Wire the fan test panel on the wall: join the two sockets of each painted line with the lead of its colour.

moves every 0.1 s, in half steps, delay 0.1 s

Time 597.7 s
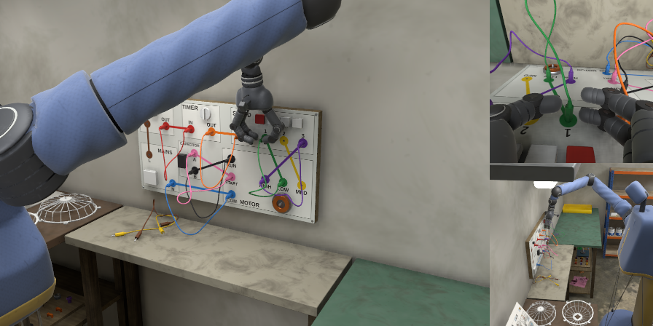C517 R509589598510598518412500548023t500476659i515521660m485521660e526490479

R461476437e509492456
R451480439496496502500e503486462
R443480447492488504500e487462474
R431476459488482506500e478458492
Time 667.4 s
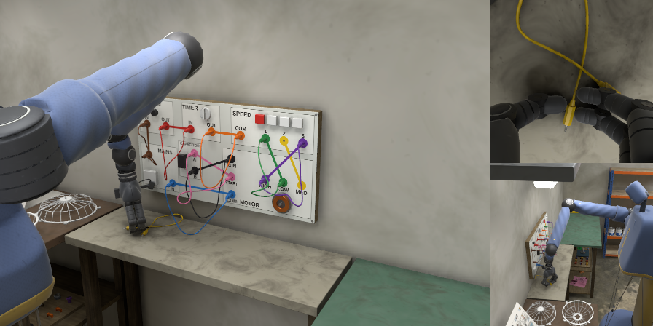C517 R407674630508600497537494407010t500483658i515516660m485515659e457524565

Rt500498501i500495500m500501501
Ri500495500
Ri500494500
Ri500494499
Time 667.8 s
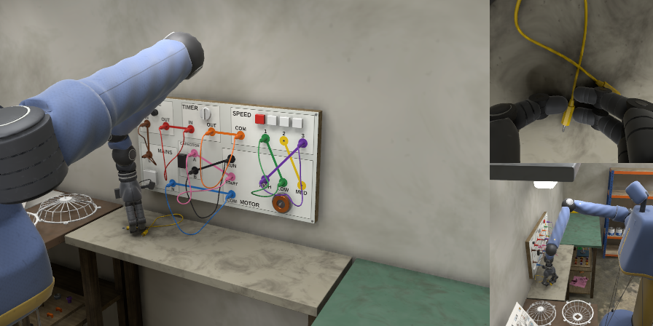C517 R407674630508600497537494407006t500483657i515511661m485513659e458524565

Ri500494499
Ri500494499
Rt500508497i500494496m500494498
Rt500517491i500488491m500486493
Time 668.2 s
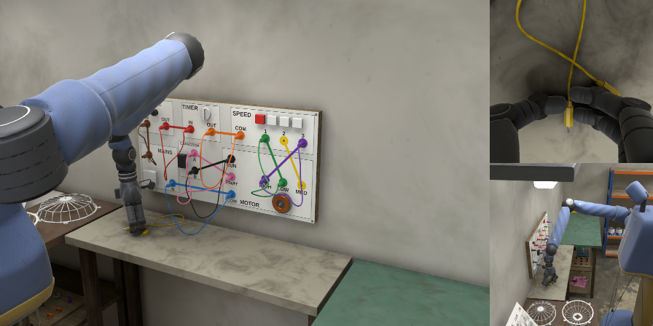C517 R407674630508600497537494407004t500483657i515505660m485513659e458524565

Rt500524485i500483487m500480489
Ri500484489
R492492496500502500500t500521486
R482482492500504502500i500483489m500482490
